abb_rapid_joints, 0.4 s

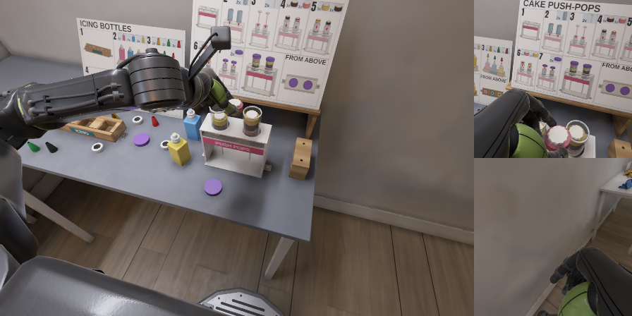R joints 43 78 -36 114 40 -77 117, 519 -453 1048, 57 20 -80, 32 -95 0, 26, tips 15 18 124, 15 75 126, 6 43 74, -10 40 66, -21 39 59. L joints 74 54 -67 132 43 -83 118, 482 137 1061, 32 -52 -79, -85 -53 0, 17, tips 15 -25 124, 15 -70 125, 6 -44 66, -10 -41 59, -22 -41 53. Torso joints 432. Base. Head 15 52. Camera 94 19 1393, 59 16 -79, 26 -96 0
T_ROB_R: MoveAbsJ [42.6,78.2,-35.7,114.1,40.0,-77.2,116.5], vmax, fine, tool0;
T_ROB_R: g_MoveTo 25.8;
T_ROB_R: Set_thumb [14.8,18.4,123.9];
T_ROB_R: Set_index [15.1,75.0,125.8];
T_ROB_R: Set_middle [6.5,43.4,74.1];
T_ROB_R: Set_ring [-9.9,40.4,65.9];
T_ROB_R: Set_little [-21.3,38.9,59.3];
T_ROB_L: MoveAbsJ [73.6,54.3,-67.2,132.2,42.6,-82.6,118.3], vmax, fine, tool0;
T_ROB_L: g_MoveTo 17.1;
T_ROB_L: Set_thumb [15.0,-24.7,124.1];
T_ROB_L: Set_index [15.0,-69.9,124.8];
T_ROB_L: Set_middle [6.1,-43.7,66.4];
T_ROB_L: Set_ring [-10.2,-41.4,59.0];
T_ROB_L: Set_little [-21.7,-41.1,53.3];
Set_torso [432.0];
Set_base [0.0,0.0,0.0];
Set_head [15.4,52.5];

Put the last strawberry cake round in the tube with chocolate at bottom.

T_ROB_R: MoveAbsJ [42.8,78.1,-35.7,114.0,40.0,-77.4,116.4], vmax, fine, tool0;
T_ROB_R: g_MoveTo 25.9;
T_ROB_R: Set_thumb [14.6,17.8,123.6];
T_ROB_R: Set_index [15.1,74.9,125.8];
T_ROB_R: Set_middle [5.7,43.4,74.2];
T_ROB_R: Set_little [-21.0,39.0,59.4];
T_ROB_L: MoveAbsJ [74.9,63.4,-64.5,120.2,52.1,-69.2,102.9], vmax, fine, tool0;
T_ROB_L: g_MoveTo 2.4;
T_ROB_L: Set_thumb [15.2,-29.0,123.3];
T_ROB_L: Set_index [15.8,-66.1,124.3];
T_ROB_L: Set_middle [6.1,-43.7,66.9];
T_ROB_L: Set_ring [-10.4,-41.6,58.9];
T_ROB_L: Set_little [-21.2,-41.1,53.1];
Set_torso [430.9];
Set_base [-0.2,0.0,0.0];
Set_head [15.5,52.4];
